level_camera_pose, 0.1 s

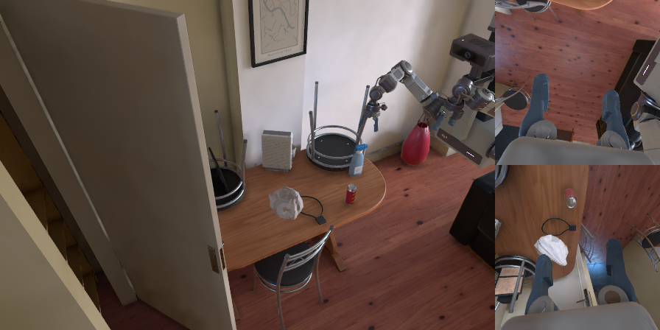R 558 1173 1577, -12 96 -25, 71 -9 -69, 72. L 755 949 1267, -9 99 7, 92 5 39, 72. Base. Camera 2388, -4 66 75, 100 6 0
R639793644488596475571491431072 L689737567491599507592505539072 B500500500

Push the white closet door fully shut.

L689731567
